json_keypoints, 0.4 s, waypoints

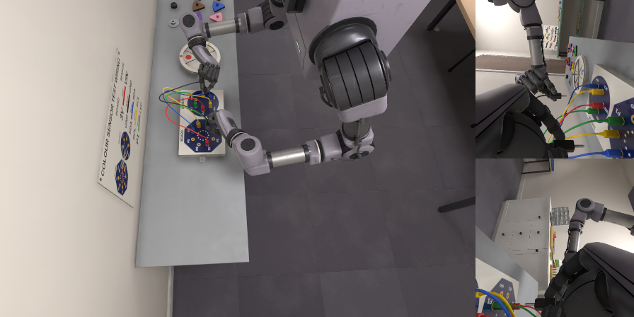R 304 -122 957, 32 72 -61, -78 57 25, 0, tips 15 36 125, 21 58 125, 5 44 64, -12 43 57, -28 40 52. L 306 37 957, 72 -33 -62, 22 94 -25, 0, tips 15 -36 124, 21 -57 125, 5 -45 64, -12 -43 57, -28 -40 52. Base. Camera 323 515 1812, -11 -37 -92, -99 14 6
{"right": {"points": [265.6, -208.7, 1031.1, 312.1, -127.9, 954.8, 296.3, -116.5, 959.9], "thumb": [15.2, 35.9, 124.7], "index": [21.4, 58.0, 125.1], "middle": [5.0, 44.1, 64.3], "ring": [-11.7, 42.8, 56.6], "little": [-27.7, 40.2, 51.5]}, "left": {"points": [220.0, 76.5, 1030.8, 308.1, 46.8, 954.3, 303.7, 27.5, 959.3], "thumb": [15.0, -35.5, 124.4], "index": [21.3, -57.3, 125.0], "middle": [5.0, -44.6, 63.7], "ring": [-11.8, -42.9, 56.8], "little": [-27.7, -39.9, 52.3]}, "base": [0.0, 0.0, 0.000]}

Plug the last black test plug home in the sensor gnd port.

{"right": {"points": [265.7, -207.3, 1030.9, 312.3, -126.6, 954.7, 296.2, -115.0, 959.9], "thumb": [16.7, 42.3, 123.0], "index": [20.9, 51.1, 122.9], "middle": [5.0, 44.6, 63.9], "ring": [-11.6, 42.4, 56.1], "little": [-27.8, 40.2, 51.6]}, "left": {"points": [220.1, 77.9, 1030.9, 308.2, 48.0, 954.4, 303.8, 29.2, 959.4], "thumb": [18.0, -42.6, 122.4], "index": [20.3, -50.5, 122.4], "middle": [5.0, -44.6, 64.2], "ring": [-11.7, -43.0, 56.4], "little": [-27.7, -39.8, 52.4]}, "base": [0.8, -36.9, 0.000]}
